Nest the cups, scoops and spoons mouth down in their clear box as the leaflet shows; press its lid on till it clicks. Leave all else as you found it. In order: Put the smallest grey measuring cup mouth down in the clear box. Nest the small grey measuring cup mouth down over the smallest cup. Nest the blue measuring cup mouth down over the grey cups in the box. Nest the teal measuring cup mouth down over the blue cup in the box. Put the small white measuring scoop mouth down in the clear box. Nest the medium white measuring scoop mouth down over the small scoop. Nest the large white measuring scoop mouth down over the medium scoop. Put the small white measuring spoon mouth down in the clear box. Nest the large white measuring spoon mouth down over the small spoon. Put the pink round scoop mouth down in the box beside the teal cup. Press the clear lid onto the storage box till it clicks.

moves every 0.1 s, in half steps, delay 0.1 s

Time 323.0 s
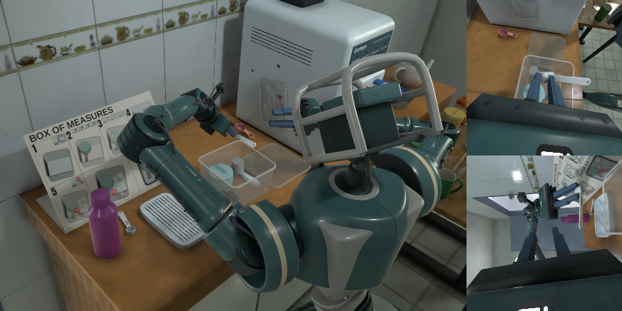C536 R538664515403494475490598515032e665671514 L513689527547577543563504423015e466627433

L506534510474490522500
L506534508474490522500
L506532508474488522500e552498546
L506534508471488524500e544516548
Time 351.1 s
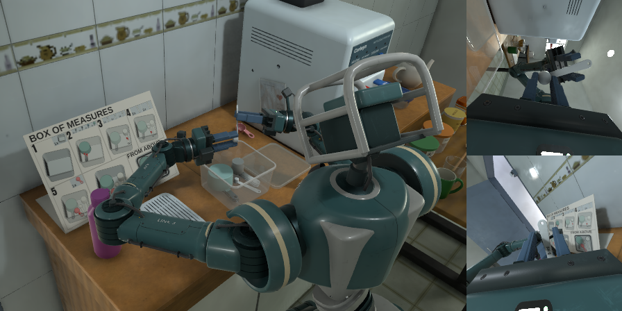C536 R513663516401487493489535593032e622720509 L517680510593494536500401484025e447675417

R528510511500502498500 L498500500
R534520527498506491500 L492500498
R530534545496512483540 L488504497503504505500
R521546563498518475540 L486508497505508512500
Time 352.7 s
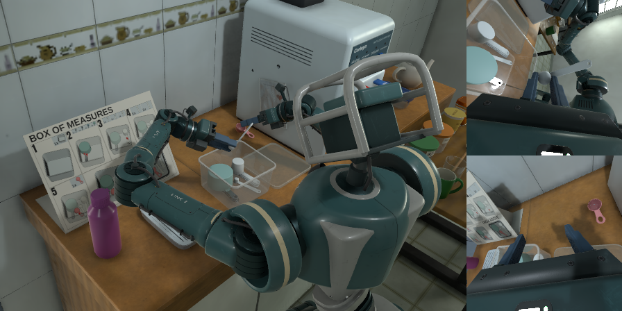C536 R526703571428558537560526576080e625705521 L515692515588546507544424453025e457661437

R515552574496522468500 L497520512511516530500
R515552574496522468500 L499520512511516530500
R516550570495522470500 L499518512511516530500
R514546567497520472500 L499518512511516530500
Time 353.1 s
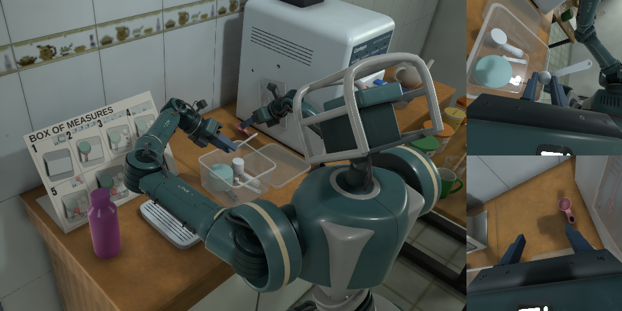C536 R530715587451574545576512563080e614699524 L514697518576565502553440440025e461656442

R511538554498516477500 L497518514511516530500
R509526537498512483500 L497518514511516530500
R505514522500508490500 L499518512511516530500
R502504509 L497518514511516530500
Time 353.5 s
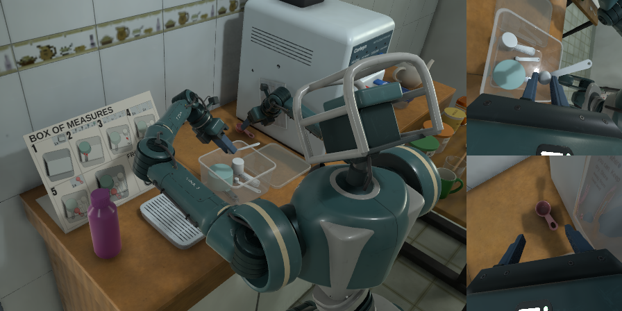C536 R532722598468582548584501554080e606694526 L514701521560580500556458429025e466652447

R500500502 L497518514513516530500
R500500500500500500500 L497516514513516530500
L496516516511516530500
L496516516511516530500e527474515
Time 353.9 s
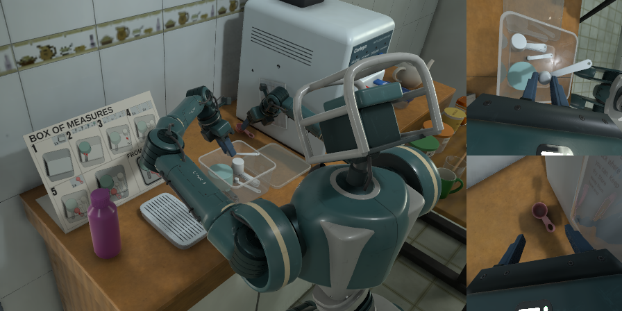C536 R532722599469582548584500554080e606694526 L513704523543590501554475420025e470649449

L497516514511516530500
L497514514512516528500
L497512512509512523500
L498508510506508516500
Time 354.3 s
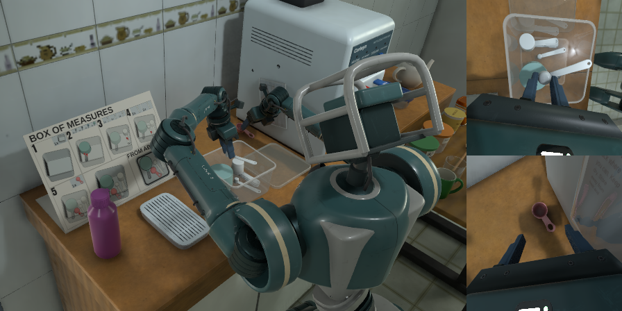C536 R532722599469582548584500554080e606694526 L512708527523597505547494412025e475644452

L499504504504504509500
L500502502
hold
L500500500
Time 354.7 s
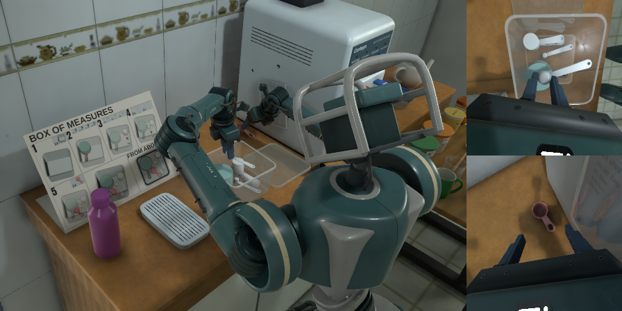C536 R532722599469582548584500554080e606694526 L511709528515599508543501410025e477643453

hold
L504500501498500500500
L511504507498500501500
L521512514495502505500
L531518518494502509500
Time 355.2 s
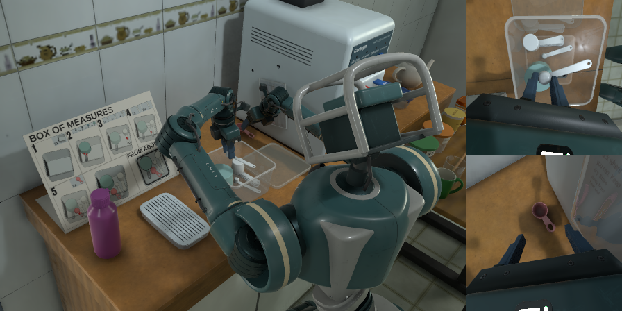C536 R532722599469582548584500554080e606694526 L513709529515599507543500410025e479643454

L533528518494500509500
L525540515494500507500
L514552510497500505500
L505560505
